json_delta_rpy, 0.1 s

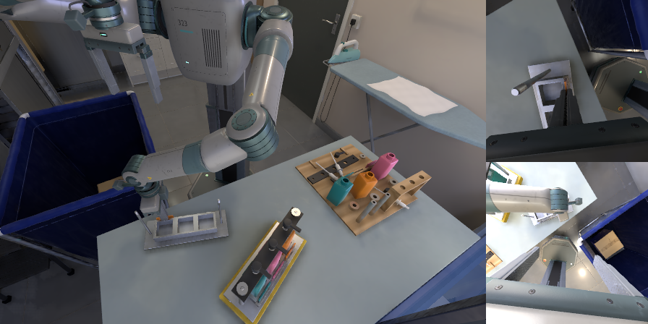R 439 -57 471, 0 0 -100, 0 -100 0, 128. L 576 -3 63, -1 0 -100, -89 -47 1, 3. Base. Camera 865 381 789, -64 -20 -74, -30 95 1

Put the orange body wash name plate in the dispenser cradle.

{"left": {"position": {"x": -0.1, "y": 0.2, "z": -1.0}, "grip": 0.00}}
